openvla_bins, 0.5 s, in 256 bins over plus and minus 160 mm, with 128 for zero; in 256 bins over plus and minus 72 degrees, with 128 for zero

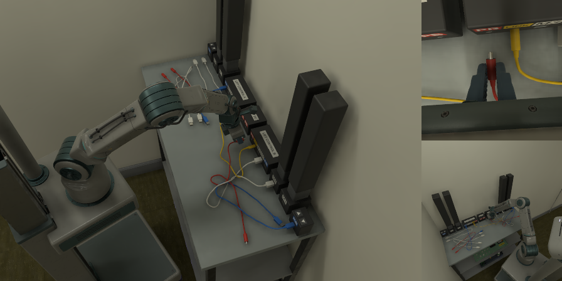R 111 -6 1435, 29 52 81, 29 75 -59, 11. Base. Camera 1168, 0 -62 -78

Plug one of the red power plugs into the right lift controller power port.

142 127 134 126 124 128 0 128 128 128
